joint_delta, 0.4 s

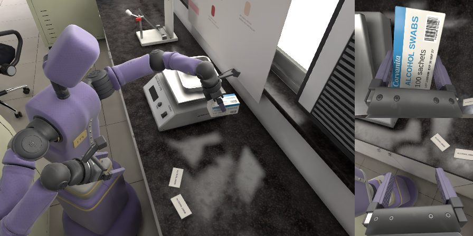R joints 55 62 -14 138 -70 73 -5, 305 -82 199, 19 78 -59, 96 -28 -7, 68. L joints 117 58 -92 77 -106 88 56, 492 352 164, 33 26 -91, 62 -78 0, 59. Torso joints 176. Camera 664 -377 819, -31 63 -71, 90 44 0

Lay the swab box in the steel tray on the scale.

R500500499500499500500500 L597604538555514616421498
